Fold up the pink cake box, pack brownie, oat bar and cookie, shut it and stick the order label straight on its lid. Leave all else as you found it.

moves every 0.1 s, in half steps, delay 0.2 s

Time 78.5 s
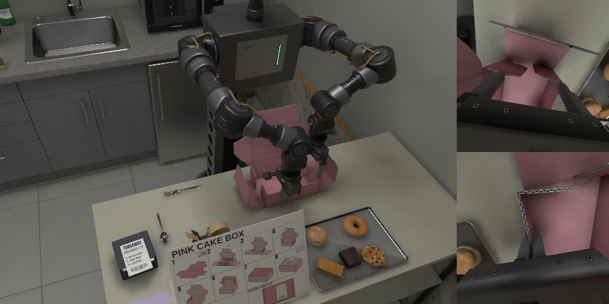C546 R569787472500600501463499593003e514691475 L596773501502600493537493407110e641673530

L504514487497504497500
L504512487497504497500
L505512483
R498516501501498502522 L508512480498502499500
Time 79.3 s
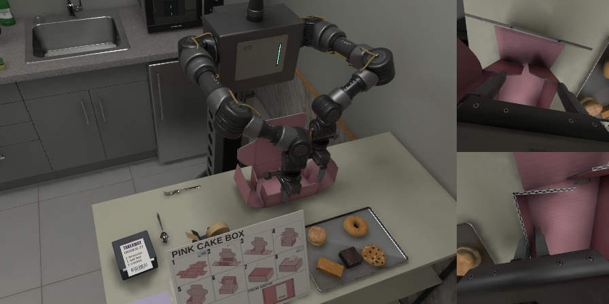C546 R568786472499600502465498593025e514691475 L597775497501600498534497406103e640675530

R499414502498498499500e494420500 L499508504500500500500
R499402502499492498509e485410500 L499508502
R499410504497476491500e466424494
R498428508496462484509e453444490
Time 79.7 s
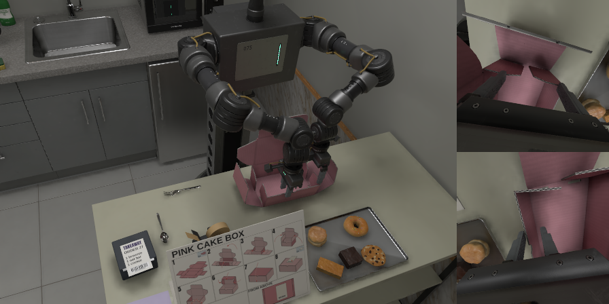C546 R569770472501600501463500593040e513679474 L597775496500600498534498406104e639675529

R495444509496452480500
R495448511494448479509
R490452512494446479500
R484458512492446479509
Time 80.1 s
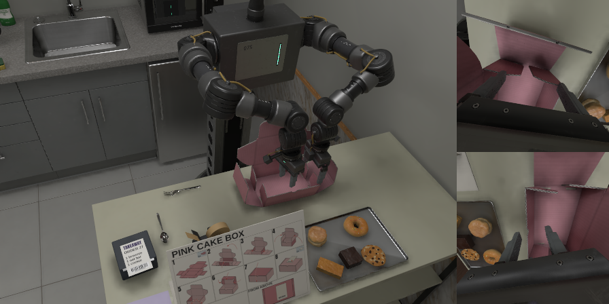C546 R568759474513599499437509577058e503670472 L597775496501600498534498406104e639675529

R472468508494446477500
R464478508494448477509
R454486507494448479500e400496491
R450488506494448479509
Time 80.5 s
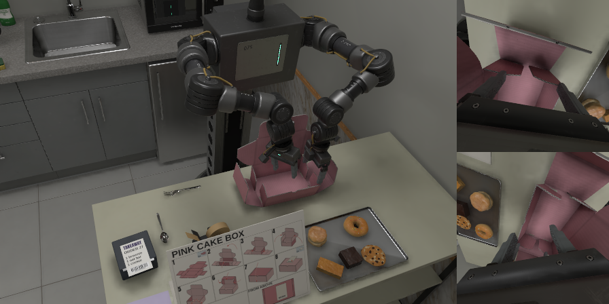C546 R563753476525597501419521554076e488667470 L597775496501600498534498406104e639675529

R448490505494448479500
R448490505494448477509
R448490507494448477500
R448490507494446479509
